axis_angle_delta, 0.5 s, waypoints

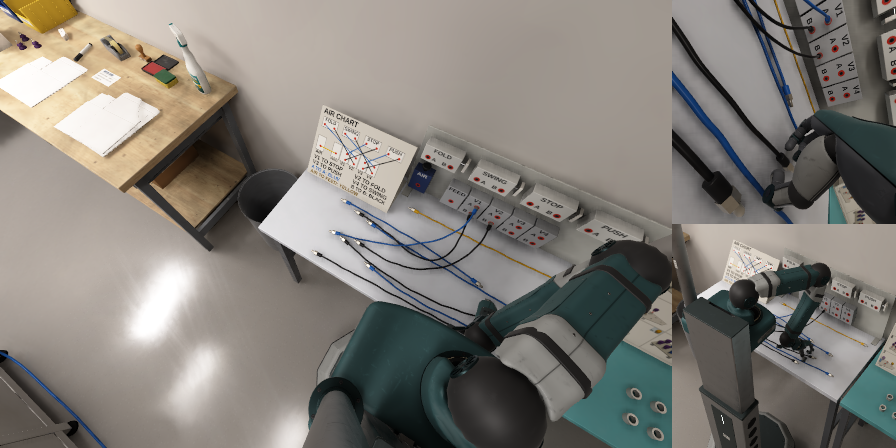R 355 -150 858, 2 -40 -91, 100 5 0, 20, tips 17 23 107, 17 71 108, 6 44 74. Base. Camera -6 204 1846, 38 22 -90, 50 -86 0

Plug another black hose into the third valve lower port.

position: -0.3 -3.6 4.1; rotation: -0.99 -0.07 -0.10 5.2; gripper: 1.5; thumb: 0.0 0.4 0.0; index: 0.0 -0.3 0.0; middle: 0.0 0.0 0.0
base: 0.0 0.0 0.0
